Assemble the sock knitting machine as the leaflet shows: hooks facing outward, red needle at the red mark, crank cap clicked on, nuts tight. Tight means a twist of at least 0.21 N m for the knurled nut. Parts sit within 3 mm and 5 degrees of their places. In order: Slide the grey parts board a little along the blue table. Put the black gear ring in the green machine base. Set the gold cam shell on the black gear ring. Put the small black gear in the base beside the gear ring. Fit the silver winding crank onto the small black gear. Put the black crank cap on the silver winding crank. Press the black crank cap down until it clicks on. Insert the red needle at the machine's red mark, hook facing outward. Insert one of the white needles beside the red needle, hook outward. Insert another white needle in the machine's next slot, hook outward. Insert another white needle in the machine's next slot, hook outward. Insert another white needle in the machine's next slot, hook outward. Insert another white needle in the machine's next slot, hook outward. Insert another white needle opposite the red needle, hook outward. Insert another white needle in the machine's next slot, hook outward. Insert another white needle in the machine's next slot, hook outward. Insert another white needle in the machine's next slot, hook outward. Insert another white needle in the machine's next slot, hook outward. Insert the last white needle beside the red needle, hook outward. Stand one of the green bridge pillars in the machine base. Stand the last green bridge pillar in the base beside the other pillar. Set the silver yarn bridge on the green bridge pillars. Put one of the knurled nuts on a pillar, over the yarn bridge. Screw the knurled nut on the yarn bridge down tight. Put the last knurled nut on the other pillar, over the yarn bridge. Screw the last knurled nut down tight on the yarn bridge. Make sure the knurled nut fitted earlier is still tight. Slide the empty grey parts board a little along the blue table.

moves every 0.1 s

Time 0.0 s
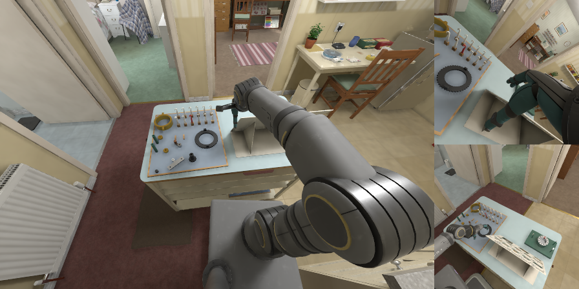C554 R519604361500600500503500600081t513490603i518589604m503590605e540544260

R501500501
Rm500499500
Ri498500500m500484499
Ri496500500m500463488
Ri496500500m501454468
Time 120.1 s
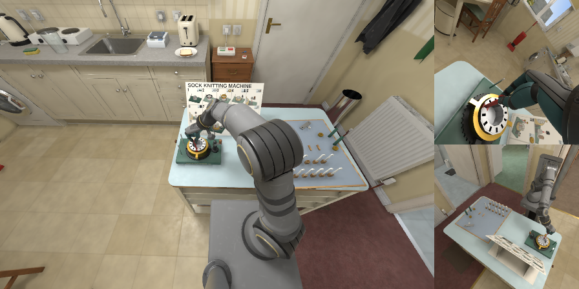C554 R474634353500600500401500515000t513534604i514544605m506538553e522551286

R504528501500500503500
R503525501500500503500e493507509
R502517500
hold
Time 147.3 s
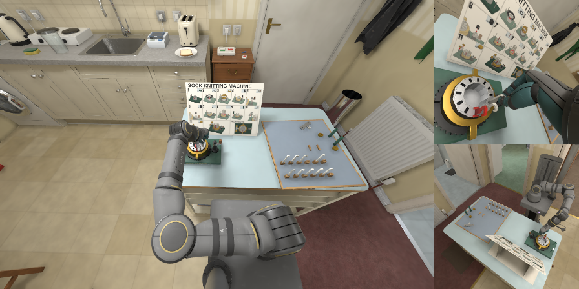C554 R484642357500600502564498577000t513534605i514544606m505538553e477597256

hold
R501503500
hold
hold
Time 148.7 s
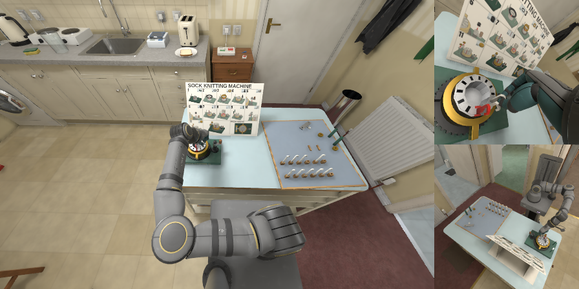C554 R484643357500600502564498577000t512531604i513550604m505538553e476599256

Rt501496501i500502501
Ri500499501
Rt501495501
R501494500
R501485500
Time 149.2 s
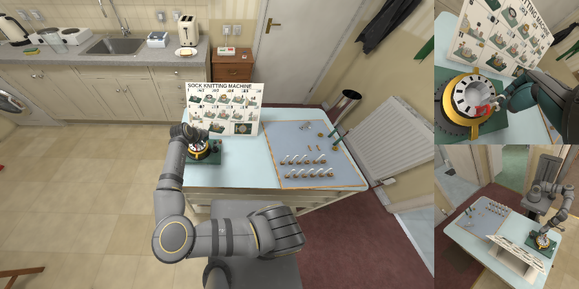C554 R484643357500600502564498577001t513530604i513550606m505538553e476598256

R508479503500499501500t501495501
R520480507500497501500t500497501
R538486514500495500500t500501500m500499502
R556493520500493500500t500503500m500500504e505479517
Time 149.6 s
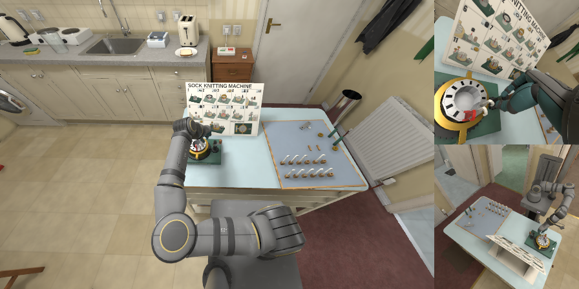C554 R489637359499600502562499579005t513526605i513550606m505537553e477594257

R570499524500492500500m500498505
R577502525500491500500t499502500m500500506
R580503524500490500500m500500504
R582503522500489499500m500501504e526458542
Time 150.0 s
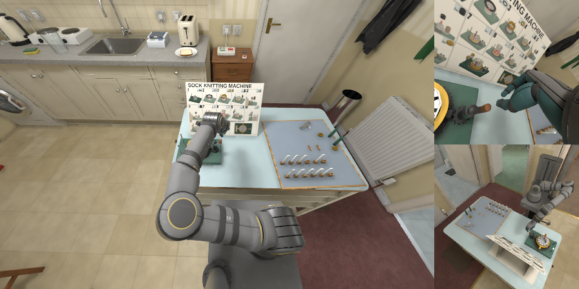C554 R512637367499600502554499584002t513529605i513550606m505536560e481583267

R583503519500489499500m500500502e535455545
R584503516500489499500m500500502e544455545
R584502512500489500500e554454544
R584502508500489500500
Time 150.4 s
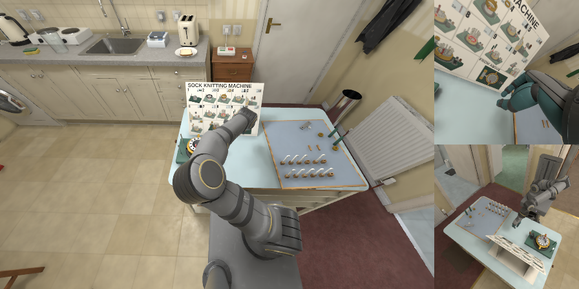C554 R538638372499600501543500590002t513529605i513550606m505536562e494568282

R584502504500489499500
R584502499500489499500
R584502493500488499500e564480527
R583502488500488500500e559489525
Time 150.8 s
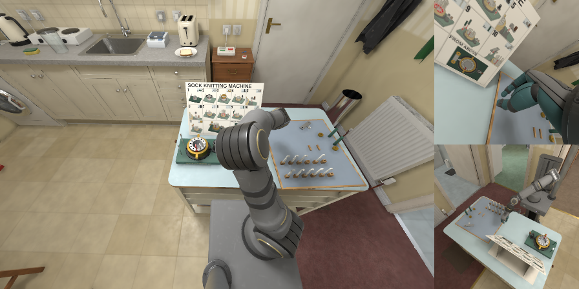C554 R565639372499600500531500595002t513529605i513550606m505536562e516558293

R583502483501488500500e553498525
R582502478501488499500e550503524
R580502473500488499500e548508524
R578503468500489499500e549512523
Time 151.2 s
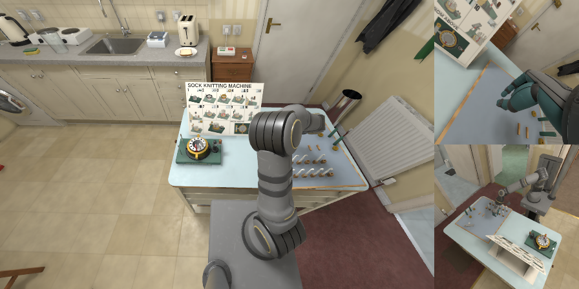C554 R592640366500600500518500598002t513529605i513550606m505536562e532558301

R577504465500489500500
R576504462500489500500
R573504461500489500500
R568505461500490500500
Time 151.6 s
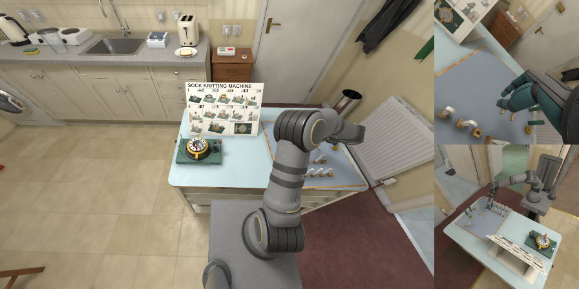C554 R616641354500600500505500600002t513529605i513550606m505536562e550563307

R556508466500492500500e548523506
R540513475500495499500
R523514486500497499500
R510510494
